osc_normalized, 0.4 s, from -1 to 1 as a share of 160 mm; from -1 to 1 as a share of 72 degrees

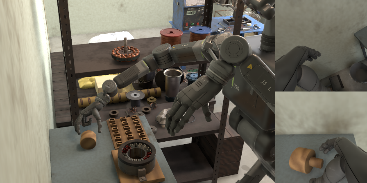R 588 -349 34, 16 69 -71, 97 -23 1, 76, tips 15 1 124, 24 92 126, 6 93 126, -10 40 66, -21 40 59. L 424 238 431, 0 0 -100, -100 0 0, 96, tips 15 12 123, 21 -106 124, 4 -106 125, -13 -107 122, -28 -104 102. Camera 806 901 964, -29 -81 -50, -94 34 0

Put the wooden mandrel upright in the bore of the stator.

[-0.001, 0.009, 0.003, 0.000, 0.000, 0.000, -0.58, 0.000, 0.000, 0.000, 0.000, 0.000, 0.000, 0.000, 0.000, 0.000, 0.000, 0.000, 0.000, 0.000, 0.000, 0.000, 0.000, 0.001, 0.000, 0.000, 0.000, 0.000, -1.00, 0.000, 0.000, 0.000, 0.000, 0.000, 0.000, 0.000, 0.000, 0.000, 0.000, 0.000, 0.000, 0.000, 0.000, 0.000]
